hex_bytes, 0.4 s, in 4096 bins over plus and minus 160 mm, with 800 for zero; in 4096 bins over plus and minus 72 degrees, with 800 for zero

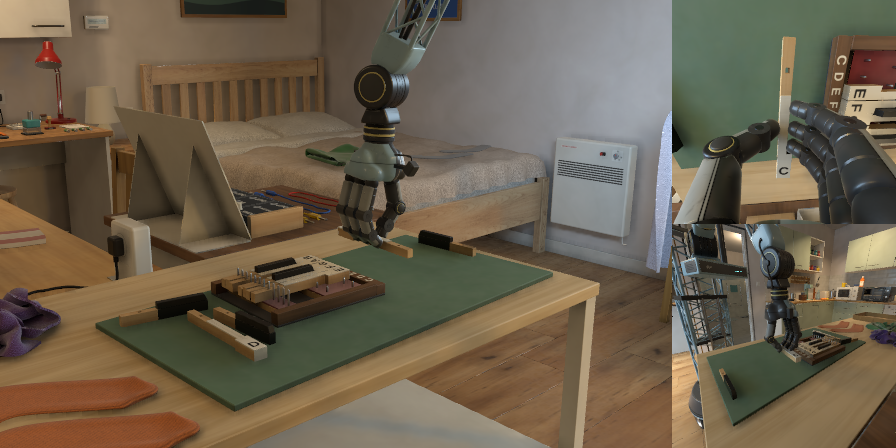R 70 386 1396, -5 100 -4, -80 -6 -60, 9, tips 0 -17 175, 30 15 178, 0 15 178, -30 14 178. Camera 473, 0 26 97, 100 0 0

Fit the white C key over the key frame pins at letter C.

A01B827D17F27C8B9FFFF800800800800800800800800800800800800
